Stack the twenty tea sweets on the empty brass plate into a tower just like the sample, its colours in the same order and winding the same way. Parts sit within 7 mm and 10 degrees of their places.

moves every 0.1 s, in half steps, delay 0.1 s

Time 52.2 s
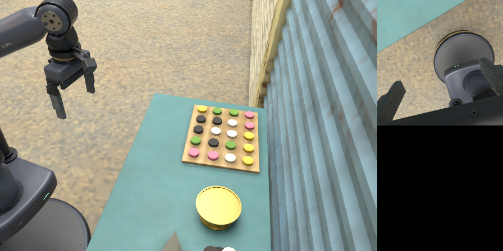C541 R438624413500600499464499407110e357593412

R498500499
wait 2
Re497490501
Re496484499
Re493480500
Re493478500
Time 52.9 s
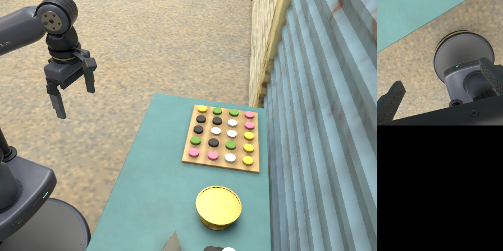C541 R438624413500600499464499407110e357591412

Re493474500
R500502500e493470500
Re491468499
R498500499e491466499
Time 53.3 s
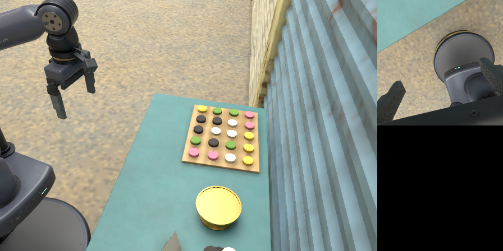C541 R438624413500600499464499407110e355583412

Re493462500
Re493460500
Re493458500
Re496458499
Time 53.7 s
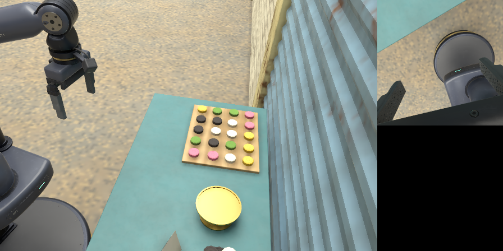C541 R438624413500600499464499407110e353577412

Re496458499
Re497460501
Re498460499
Re500460500
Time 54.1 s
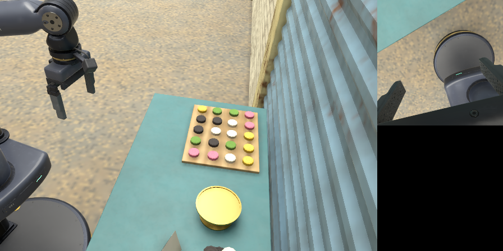C541 R438624413500600499464499407110e353566412

Re500460500
Re503458499
Re503458499
Re504458501
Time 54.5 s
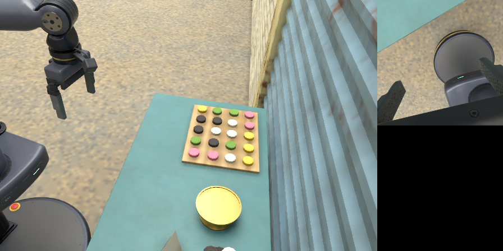C541 R438624413500600499464499407110e353559412

Re504460501
R501498498e507460500
Re507462500
Re506470499
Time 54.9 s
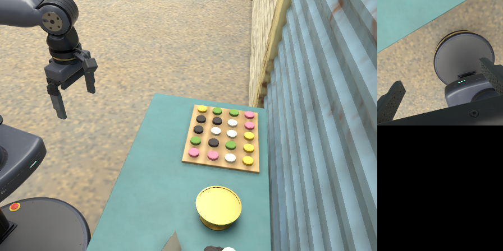C541 R438624413500600499464499407110e354548412

R498498499e504476501
Re503480499
hold
Re503490499
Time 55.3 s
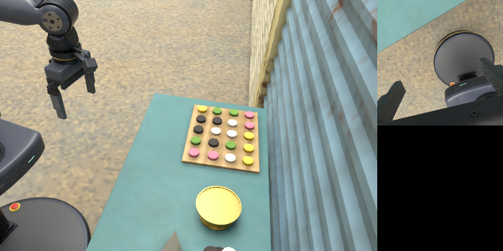C541 R438624413500600499464499407110e355544412

hold
hold
hold
hold
hold
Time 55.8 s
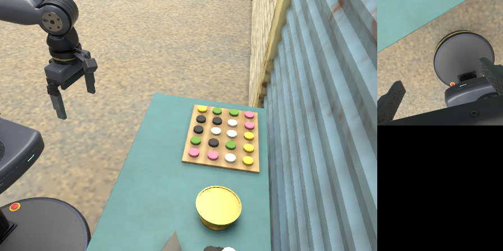C541 R438624413500600499464499407110e356543412

B503505500
B508514500
B513524500
B517532500
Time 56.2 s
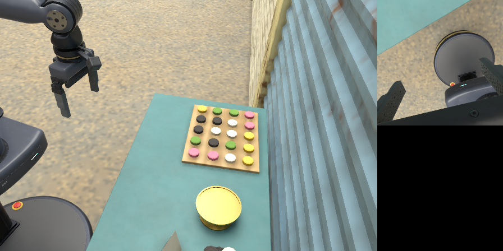C541 R443624417500600499464500407110e360543416

B522540500
B526546500
B529552499
B530556499
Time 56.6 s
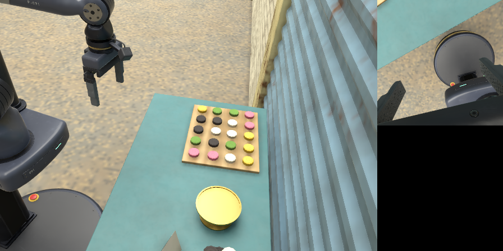C541 R458624429500600499464499407110e373543426

B531558500
B531557500
B531556500
B529553500
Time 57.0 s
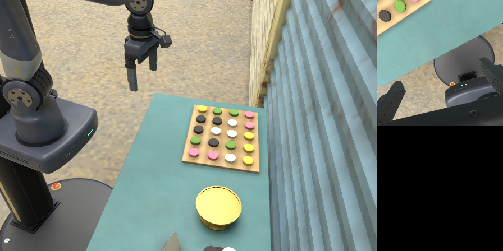C541 R479624448500600499464499407110e394543445

B526548500
B523541499
B518533499
B513524500
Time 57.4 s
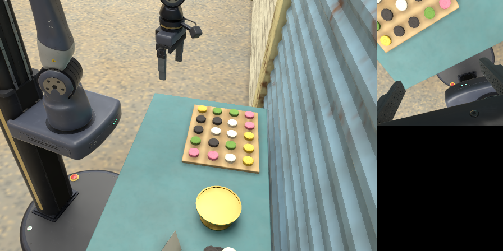C541 R497624462500600499464499407110e413543460

B508514500
hold
hold
hold
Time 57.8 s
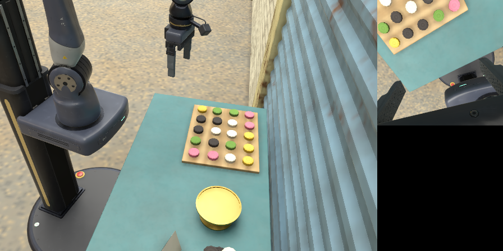C541 R502624466500600499464499407110e419543465

hold
hold
hold
R519508493500494500460
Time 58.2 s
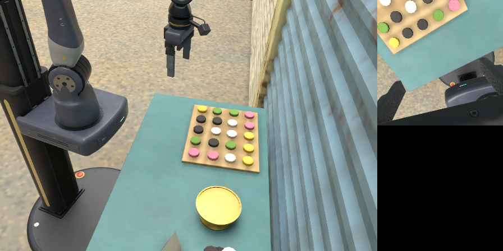C541 R501624466500600499464499407110e419543465

R539518485502486501460
R555538478502480501460
R563554476501476498460
R566568476501474498460
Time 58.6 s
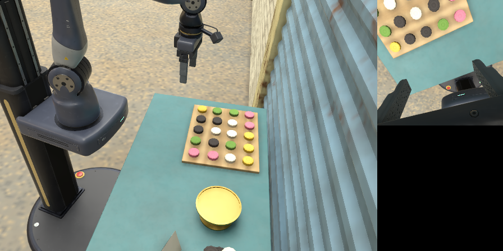C541 R511630463499600500475500403088e428544465

R566576476500474500465
R563580476498474499500
R559580479499474497500
R557580478499474497500
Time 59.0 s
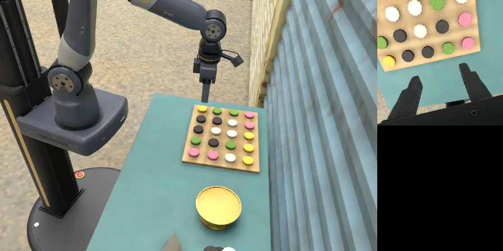C541 R526649457499600500497500400048e451550462

R557584478501474498500
R556582479501474498500
R556582479499474497500
R556578479498474499500
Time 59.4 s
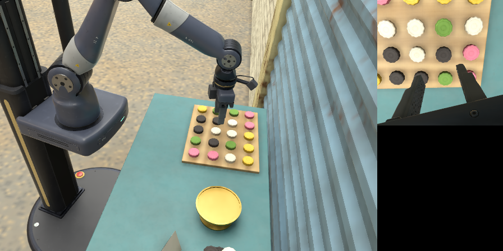C541 R539668453500600501517501401048e469561459

R555574478498474499500
R545558482499478497500
R535542487501482498500
R519520493501490498500
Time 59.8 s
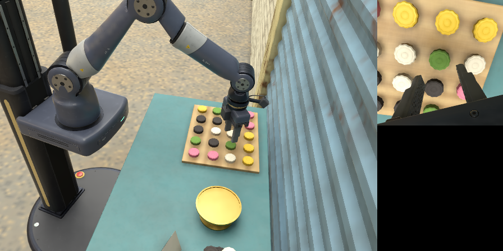C541 R550682449499600500534500406048e481572457

hold
hold
hold
hold
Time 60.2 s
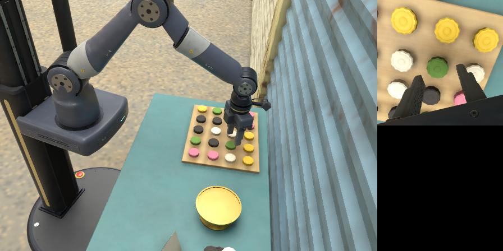C541 R551682449500600500535500406048e482573457

hold
R496496499
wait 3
R495518504500486500500
R493536507500476500500
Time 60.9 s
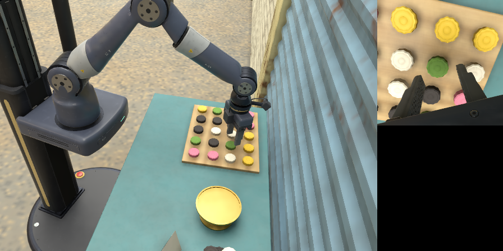C541 R550682449500600500535500406048e482573457

R494540506500484500500
R497532501498496499494
R498520499
R497510501500500500500
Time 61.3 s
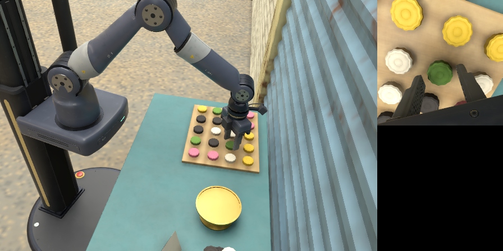C541 R549691450500600500545500411042e485576457

hold
R498498499
R498496499500500500492
hold
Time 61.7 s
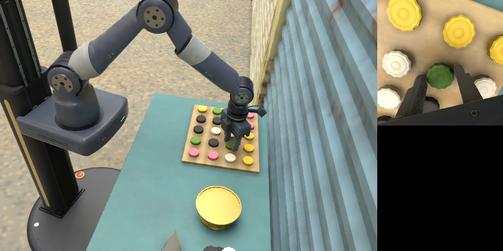C541 R549692450500600500545500411038e485577457

R498494499
R497478491
R495458478501498498497
R492448454500494500497
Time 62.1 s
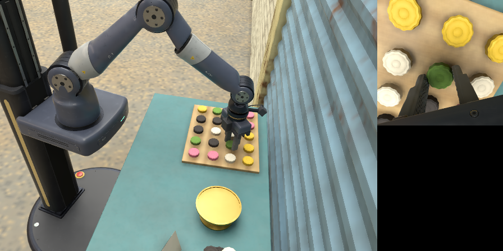C541 R549690449500600500545500411037e484576457

R488448430500490500500
R486456412500490500500
R485464402500488500500
R485474395500488500500
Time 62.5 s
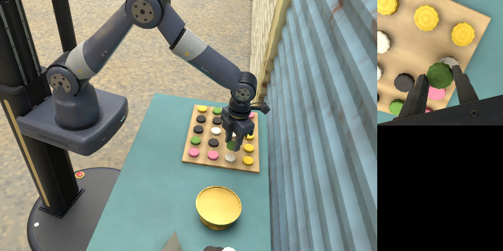C541 R548679435500600500550500414037e479571450

R485480395500488500500
R483486394500488500500
R483488394498488499500
R484492392498488499500
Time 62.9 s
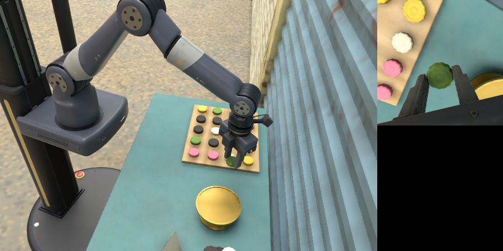C541 R545675412500600501558500419037e477572439

R485494395500488500500
R484500399500488500500
R485502402498488499500
R487502420498490499500
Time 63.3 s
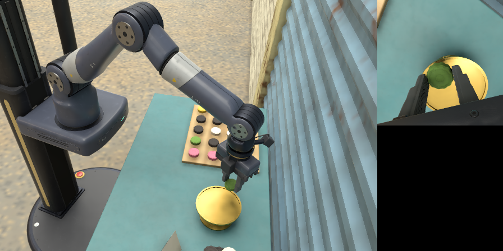C541 R541674386500600501567500425037e476579425

R491502444500492500500
R495502471
R497500491498498499500
hold
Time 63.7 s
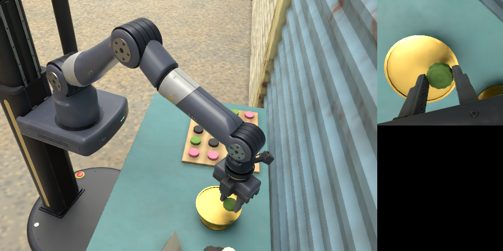C541 R540675375500600501570501429037e476583421

R499498502
R500502500
R498518499
R497532498
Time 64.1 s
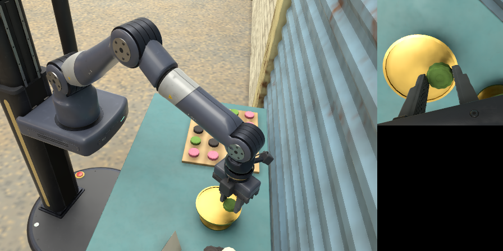C541 R540675375500600500571500429037e476582421

R497532498
R498520499
R497510501
R499504502500500500507
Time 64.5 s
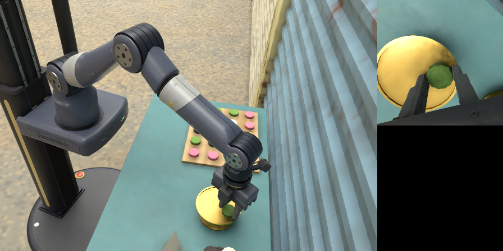C541 R540681375500600500571500429037e477585419

hold
hold
hold
R497494501500500500504
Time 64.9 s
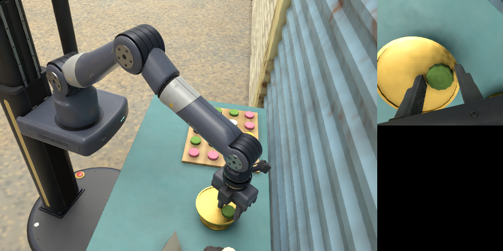C541 R540682375500600500571500429044e477586419

R498476503
R497454508
R496440528500504500500
R494436553500506500500
